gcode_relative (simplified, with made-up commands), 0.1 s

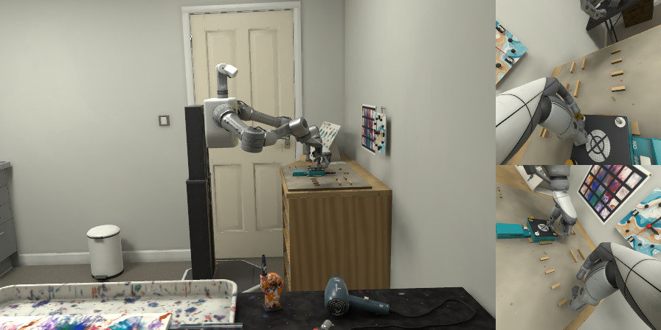R 549 -247 1024, 0 0 -100, 80 59 0, 6, tips 17 35 122, 18 67 124, 7 47 80, -10 44 71. L 628 -30 942, 1 2 -100, -57 82 1, 4, tips 17 -37 122, 19 -65 122, 7 -48 68, -11 -47 60. Base. Camera 314 -2492 1437, -5 98 -18, 100 4 -4

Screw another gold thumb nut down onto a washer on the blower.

T1 G91 G1 X0.0 Y0.0 Z0.0 A0.0 B0.0 C0.0 S6.1
T2 G91 G1 X0.8 Y-0.2 Z0.0 A0.2 B0.2 C-9.6 S0.0
T2 M100 (index) 0.3 0.9 0.6
